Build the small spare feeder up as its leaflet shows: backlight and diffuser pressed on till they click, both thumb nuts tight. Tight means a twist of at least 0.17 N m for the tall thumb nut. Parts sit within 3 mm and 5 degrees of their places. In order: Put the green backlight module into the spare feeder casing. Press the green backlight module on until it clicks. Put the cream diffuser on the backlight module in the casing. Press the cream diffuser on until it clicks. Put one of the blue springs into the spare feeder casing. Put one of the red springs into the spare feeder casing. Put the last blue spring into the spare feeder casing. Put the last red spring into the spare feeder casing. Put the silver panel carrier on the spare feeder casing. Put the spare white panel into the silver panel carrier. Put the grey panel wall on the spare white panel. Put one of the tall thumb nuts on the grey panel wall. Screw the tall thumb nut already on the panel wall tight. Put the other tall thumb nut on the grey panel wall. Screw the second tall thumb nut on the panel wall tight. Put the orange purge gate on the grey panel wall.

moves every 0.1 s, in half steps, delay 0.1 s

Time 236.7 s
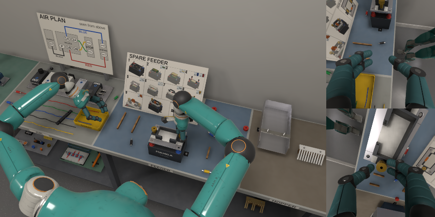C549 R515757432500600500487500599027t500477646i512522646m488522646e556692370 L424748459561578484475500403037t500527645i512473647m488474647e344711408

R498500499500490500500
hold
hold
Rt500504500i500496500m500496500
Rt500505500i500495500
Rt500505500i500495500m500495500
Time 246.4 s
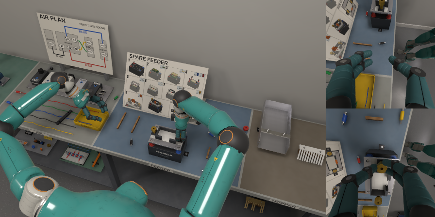C549 R516757433501600500473500404013t500485645i512512646m488517647e548677370 L424748458561578484475500403037t500527645i512473647m488474647e344711408

R496500501502514501500t500527485
hold
hold
R496500501500514500500
R497500501500526500500
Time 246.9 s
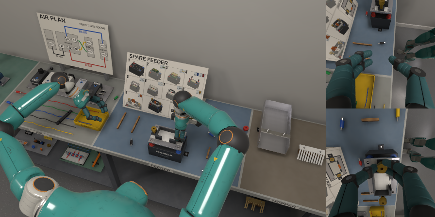C549 R516758433501600500465500406012t500485645i512512646m488517647e548677370 L424748458561578485475500403037t500527645i512473647m488474647e344711408

R497500501500528500500
R496500501500524500500
R495500503500516500500
Ri500486493m500473488
hold
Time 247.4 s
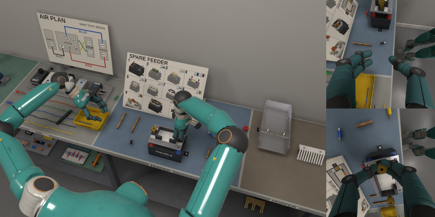C549 R516758433501600499450500414011t500485644i512509645m488518647e547676370 L424748458561578485475500403037t500527645i512473647m488474647e344711408

hold
Rt500514494i500493497m500485495
Rt500499500i500499500m500499500
Rt500498500i500501500m500501500
Rt500498500i500502500m500502500
Rt500497500i500503500m500503500
Rt500492500i500512500m500507499
Rt500487500i500520500m500512499
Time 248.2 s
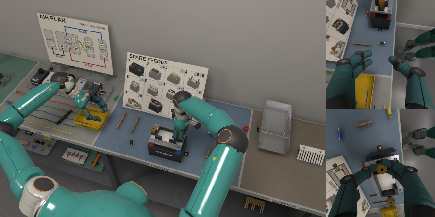C549 R516758433501600499450500414018t500481645i512512646m488522647e547676370 L424748458561578485475500403037t500527645i512473647m488474647e344711408

Rt500490500i500523500m500508499
Ri500513500m500507500
Rt500498501i500503501m500506501
Ri500497501
hold
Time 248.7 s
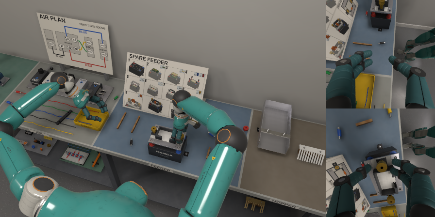C549 R515757433501600500450500414044t500470645i512533646m488530646e547676370 L424748459561578485475500403037t500527645i512473647m488474647e344711408

R501500498
R501498498
R500494500
R500490500m500499500
R500484500
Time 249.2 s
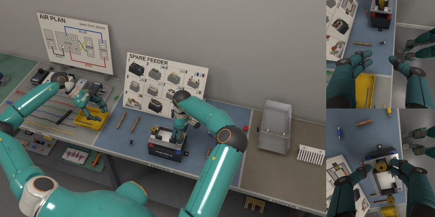C549 R515757433501600500450500414044t500470646i512529647m488531647e547676370 L424748458561578484475500403037t500527645i512473647m488474647e344711408

R500478500
R501468503500498500500m500499500
R503456503500496500500
R512462508497488495500
R524482518496474486500
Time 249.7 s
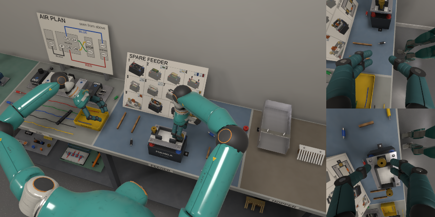C549 R515749433500600500451500413043t500470646i512529647m488530647e547673368 L424748459561578485475500403037t500527645i512473647m488474647e344711408

R532502525495464482500
R537514528494458479500
R541520530494456479500
R542522528494456479500
R540522527495458477500
